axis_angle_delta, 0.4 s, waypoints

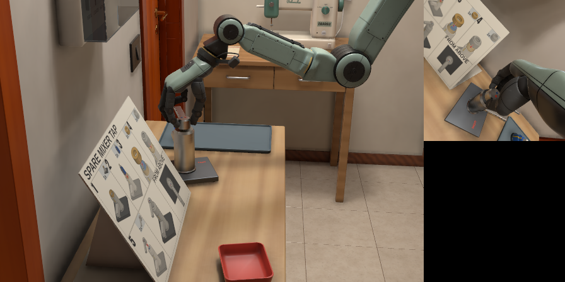R 602 354 164, 0 0 -100, 78 63 0, 27, tips 20 34 148, 31 79 149, 8 80 149, -13 49 73. Base. Camera -116 1730 790, 38 -83 -41, -91 -42 0

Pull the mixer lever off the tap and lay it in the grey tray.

position: 0.1 0.1 1.1; rotation: 0.46 -0.89 -0.06 0.1; gripper: 1.2; thumb: 0.3 3.4 -1.2; index: -0.2 -1.4 -0.4; middle: 0.0 -1.6 -0.6; ring: 0.0 0.2 -0.5
base: 0.0 0.0 0.0
